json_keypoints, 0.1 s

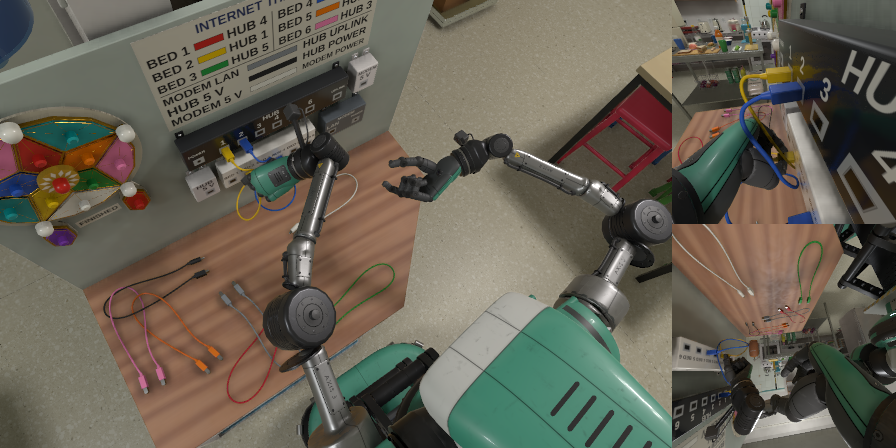R 507 -144 322, 56 80 20, -42 48 -77, 17, tips 15 25 124, 15 69 125, 7 43 74, -10 40 66, -21 39 59. L 699 80 230, 56 6 -82, 10 -99 0, 0, tips 7 -45 120, 14 -67 126, 7 -46 63, -10 -43 56, -22 -42 51. Base. Camera 238 261 1099, 28 -29 -92, -55 -83 9
{"right": {"points": [439.7, -240.2, 298.4, 514.6, -152.5, 336.3, 499.1, -134.8, 307.9], "thumb": [15.1, 24.5, 124.2], "index": [14.9, 69.4, 124.9], "middle": [6.5, 43.4, 73.9], "ring": [-10.2, 40.0, 66.0], "little": [-21.2, 39.2, 59.4]}, "left": {"points": [630.9, 72.7, 329.1, 699.6, 70.0, 230.2, 697.5, 89.8, 230.2], "thumb": [7.0, -44.6, 120.4], "index": [14.5, -67.4, 126.3], "middle": [6.5, -45.6, 62.8], "ring": [-10.2, -43.5, 55.6], "little": [-22.0, -41.7, 50.6]}, "base": [0.0, 0.0, 0.000]}

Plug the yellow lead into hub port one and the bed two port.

{"right": {"points": [443.0, -240.3, 297.0, 518.0, -152.5, 334.5, 502.5, -134.9, 306.3], "thumb": [15.3, 24.4, 124.2], "index": [14.7, 69.7, 124.9], "middle": [6.4, 42.6, 73.3], "ring": [-10.3, 39.9, 66.0], "little": [-21.6, 39.0, 59.4]}, "left": {"points": [628.2, 75.6, 327.4, 697.2, 71.9, 228.8, 695.4, 91.8, 228.8], "thumb": [18.7, -71.4, 106.0], "index": [23.5, -22.7, 104.2], "middle": [6.5, -45.6, 63.9], "ring": [-10.3, -43.1, 56.5], "little": [-21.4, -41.4, 51.3]}, "base": [0.4, -0.1, -0.001]}
